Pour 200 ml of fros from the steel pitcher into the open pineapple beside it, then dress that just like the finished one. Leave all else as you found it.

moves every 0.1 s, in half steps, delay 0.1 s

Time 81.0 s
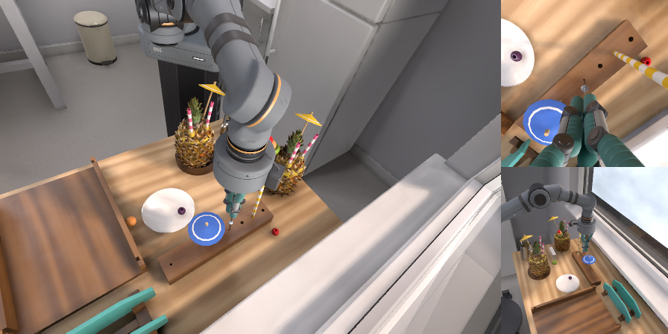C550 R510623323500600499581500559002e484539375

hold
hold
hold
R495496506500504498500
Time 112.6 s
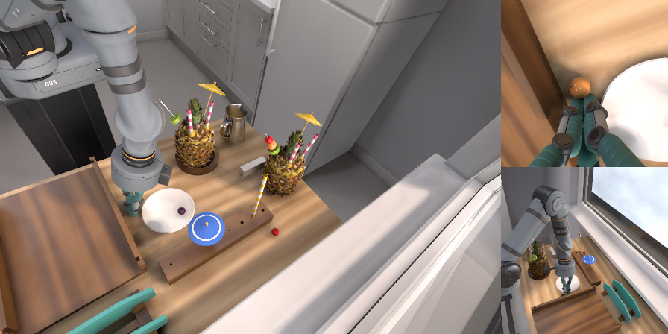C550 R448656335481598490553519583003e447527351

R490500521503504494500
R492500521504504496500
R493502515504502496500
R497502508
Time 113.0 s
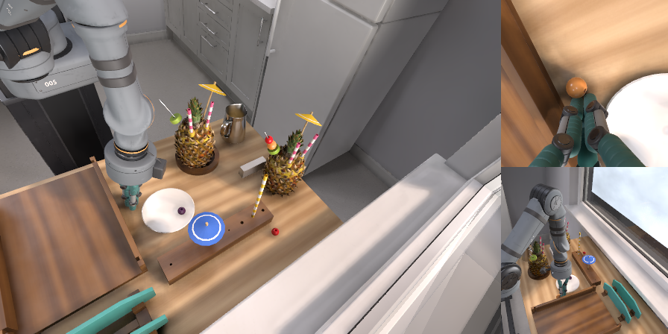C550 R447656340485599493556515582002e445526352

R496500504
hold
hold
hold
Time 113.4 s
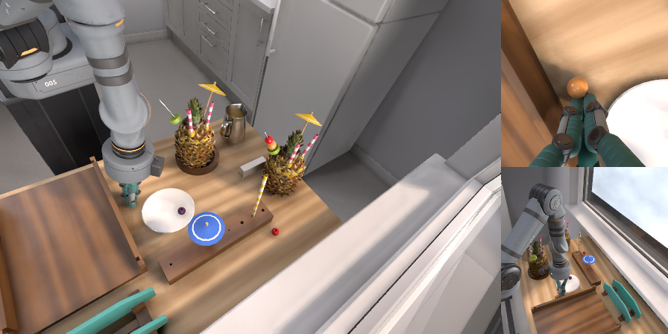C550 R446656341486599493556513582003e445525352

R502494500
R504484498500502500500
R508472495
R510462495498506500500
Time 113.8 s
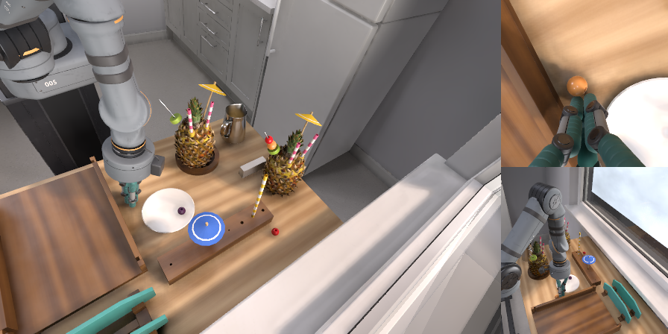C550 R447653340486599494557513581002e444523353

R510454495496518500500
R508454497496534502500
R504460502494554502500
R502468506490572503500
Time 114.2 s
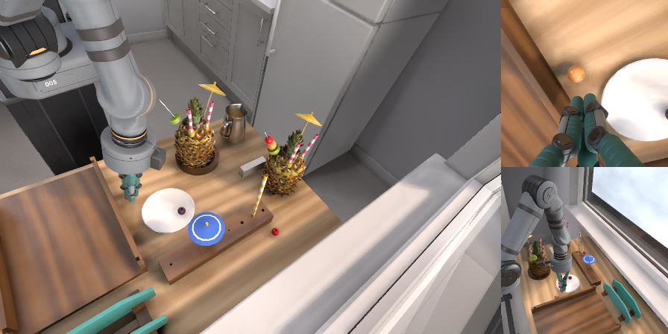C550 R449644340484599494571516569003e440516356

R499472508486580503500
R499474508486580503533
R497478508486580503500e493496507
R499484508484582505500e497498506
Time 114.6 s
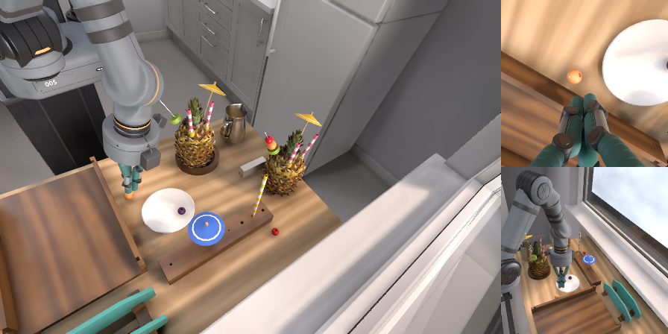C550 R448637341479598496596521516004e438514359

R499496510482582505500
R499508512482582505500
R497518510480582506500
R497524508478582506500
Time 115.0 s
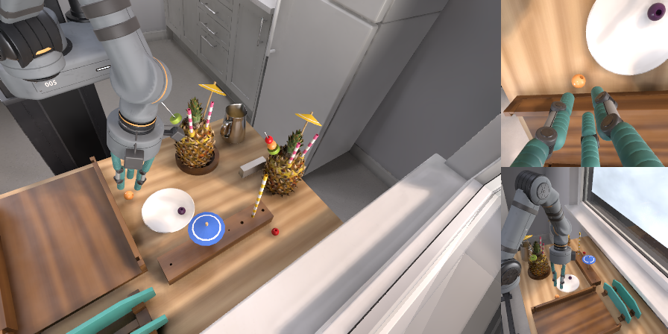C550 R448637343475597498590523462031e440515359

R499524508480574506500
R499520508482562505500
R498514506488544503500
R498510504492526501500
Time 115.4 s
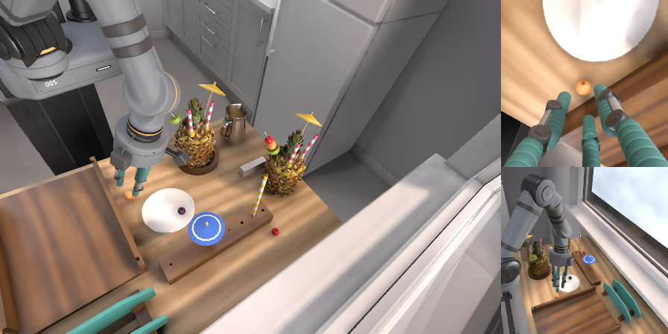C550 R447642345469595500551516416035e447520358

R498504502496512500500
hold
hold
R500500500500500500500
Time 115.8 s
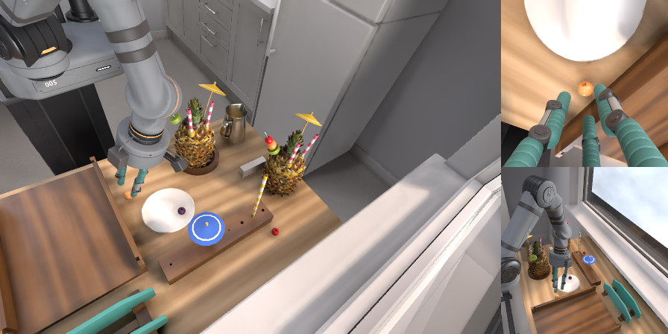C550 R447643346469595500544514411035e447520358

hold
R500502498
R498506498
R496514498
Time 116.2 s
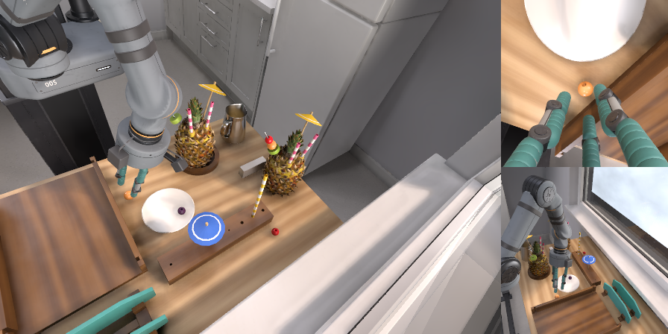C550 R447643346469595500544514411035e447520357

R492524499500502500500
R488532499500504500500
R488536499
R488536499
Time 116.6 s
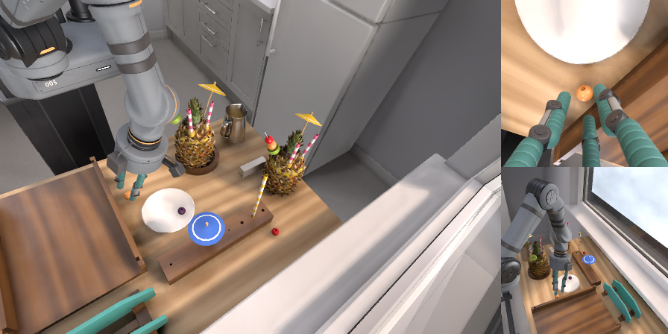C550 R446648345469595501542515411035e449523355

R490528501
R494520500
R496512500
R498508500
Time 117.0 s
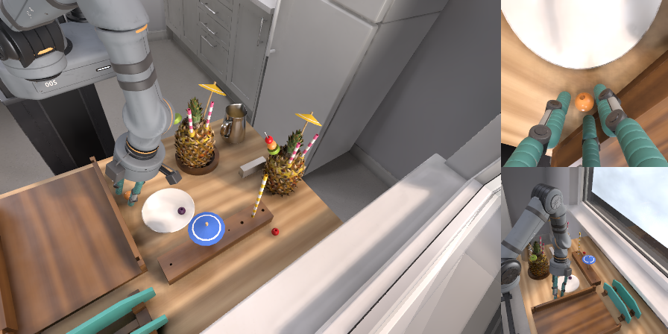C550 R443655345469595501542515410035e452528353

hold
R500502500500502500488
hold
hold
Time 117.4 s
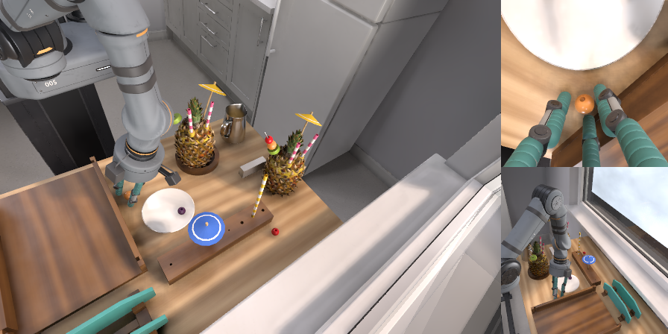C550 R443655345469595501541515410034e452528353

hold
R500500498
R500500498500498500497
hold
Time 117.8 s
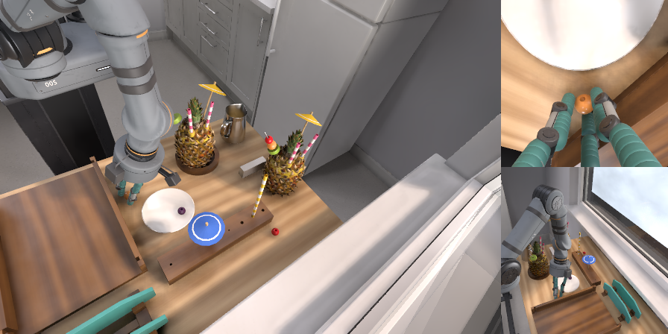C550 R443655345469595501541515410024e452528352

R500500500498500500496
R500500500498500500509
R502494502500500500490
R504488502502500500509
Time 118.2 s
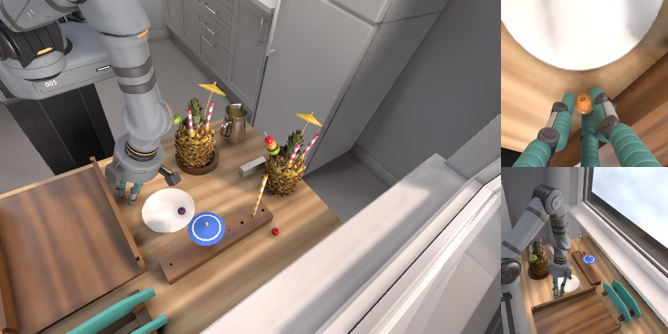C550 R443655345469595500542514410024e452528353

R506478500
R508472499
R508476499
R506484500
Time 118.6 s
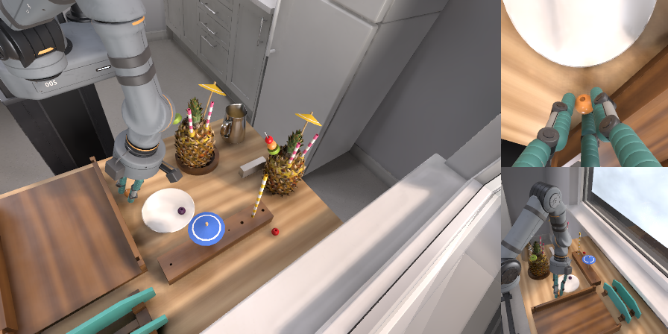C550 R445650345469595501542514410024e450524355

R504492500
hold
R500500500
hold
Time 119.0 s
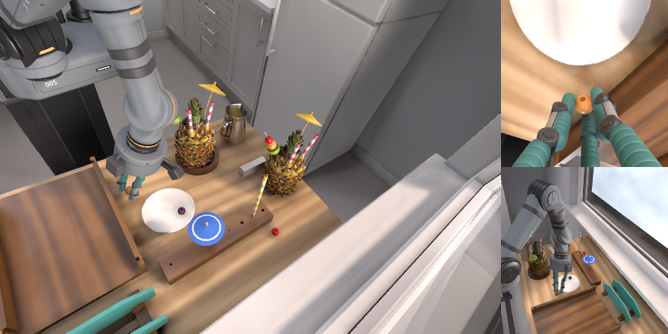C550 R445649345469595501542515410024e449524355

hold
R500494504504496498500
R502488506507492493500
R505478512515484491500
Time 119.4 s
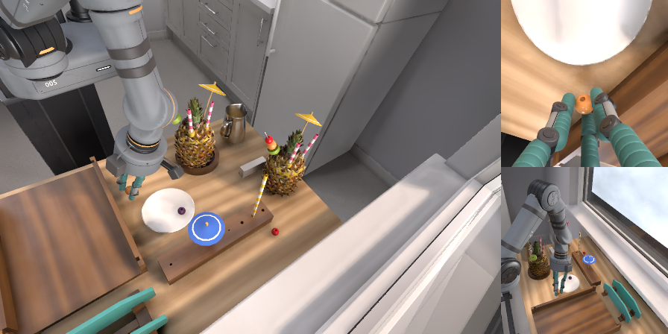C550 R446648346470595502544516412024e448522355

R505468518523476486500
R508458523531468481500
R506452526536462477500
R508448527536462475500
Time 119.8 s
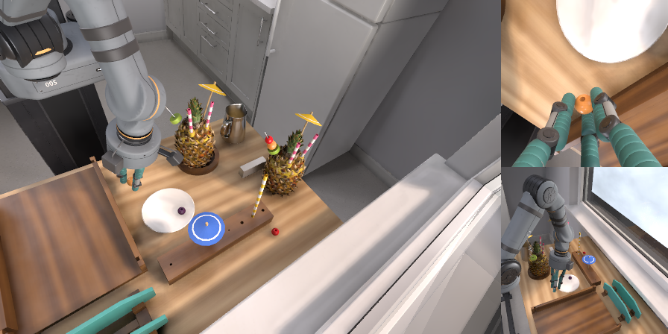C550 R447640350480597514563524426024e437515354

R510448527536462473500
R510448527534462471500
R510448529533462467500
R510446529531462465500
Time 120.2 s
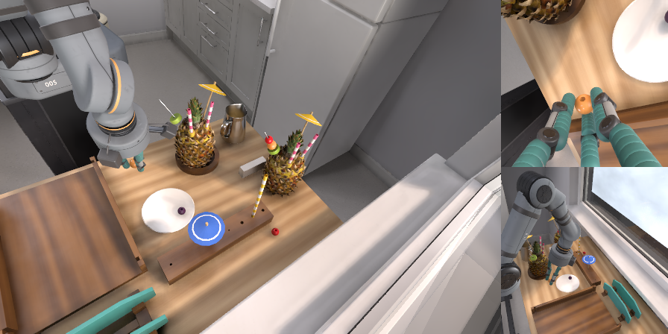C550 R449630355491595531584524451024e429512353

R510446527531462463500
R510446527529464462500
R510446527527466460500
R508446527525468458500
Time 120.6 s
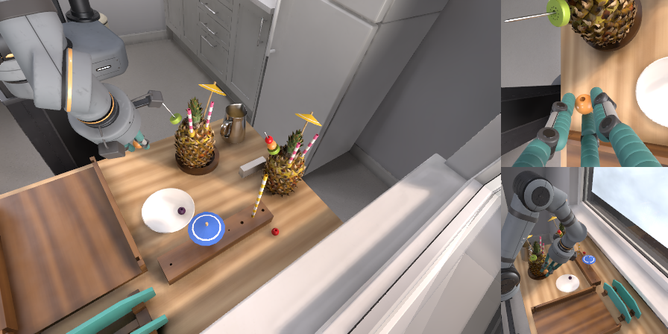C550 R451617362506585552599503484024e418509350

R508446527524468456500
R510444527522468454500
R510444527520470452500
R510448529520472450500
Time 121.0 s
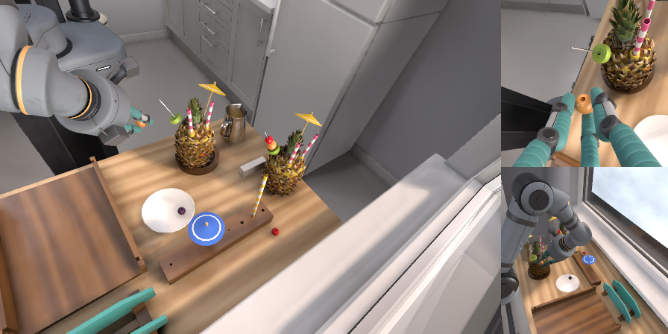C550 R453605367518572567596471506024e412509348

R511454531520474450500
R511464537518476448500
R514474543516478449500
R514484543514482453500
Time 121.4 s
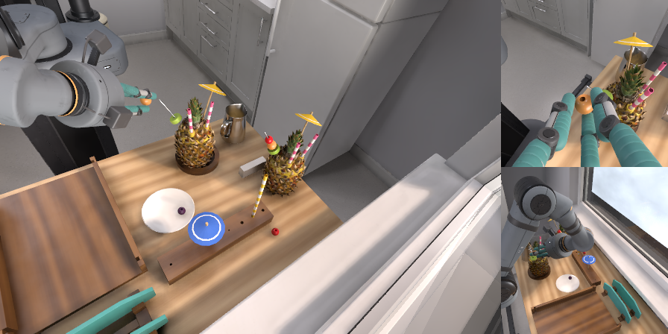C550 R455596375528553580575436516024e411511344

R511492539511486461500
R508496527508492471500
R505498518505494482500
R501500510
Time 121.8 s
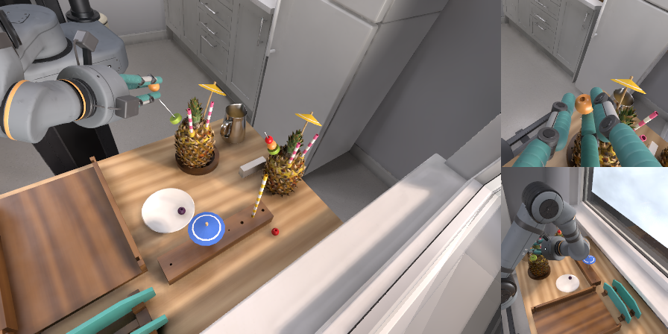C550 R458594382532539586555418517024e414515341

R500500504500500498500
R500500500
hold
hold
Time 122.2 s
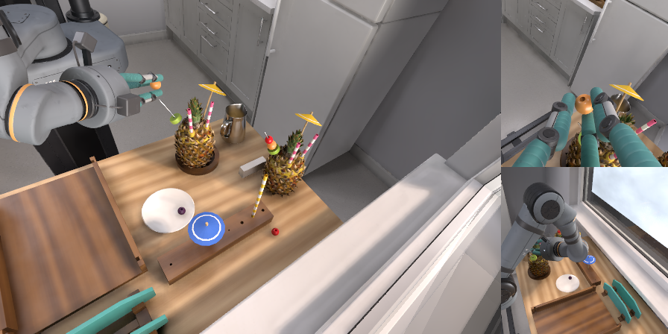C550 R458594383533538586553417517024e414515341

R498504498498500500500
R494510498496502500500
R490516499492504501500
R490520497490506501500
